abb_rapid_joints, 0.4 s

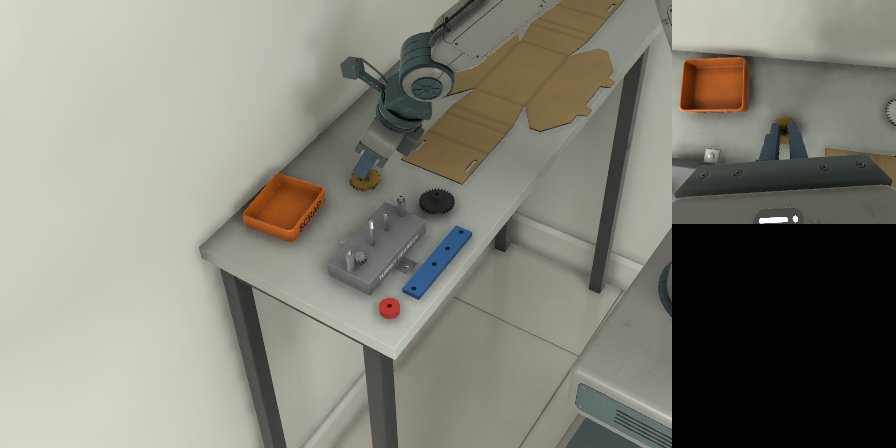R joints 5 20 21 120 -25 16 23, 567 114 33, 44 10 -89, 22 -98 0, 12. Torso joints 370. Camera -96 917 961, 48 -52 -71, -79 -61 -8
MoveAbsJ [5.3,19.8,20.8,119.6,-25.0,16.3,22.6], vmax, fine, tool0;
g_MoveTo 11.8;
Set_torso [370.3];

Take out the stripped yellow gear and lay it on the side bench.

MoveAbsJ [5.1,19.8,20.6,119.7,-25.2,16.0,22.8], vmax, fine, tool0;
g_MoveTo 26.7;
